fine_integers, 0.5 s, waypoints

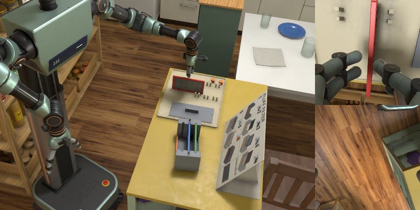R 370 -324 1142, 0 0 -100, 0 100 0, 126, tips 0 -75 146, 12 74 147, -12 74 147. L 427 550 997, -4 11 -99, 34 -94 -11, 14, tips 0 16 145, 12 -15 147, -12 -15 147. Base. Camera 1121 -889 2288, -38 61 -70, 83 55 4
37012,-32438,114210,9,-31397,-16,12610,0,-7489,14558,1152,7364,14674,-1151,7364,14674,42675,54959,99650,-29840,-5196,394,1430,0,1609,14533,1152,-1529,14651,-1151,-1532,14678,0,0,0

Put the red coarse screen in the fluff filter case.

37010,-32416,114214,13,-31401,-41,12610,0,-7487,14559,1152,7361,14675,-1152,7361,14675,42762,54812,95927,-29848,-5194,397,1968,0,1900,14533,1152,-1826,14652,-1152,-1828,14678,-1,12,-3
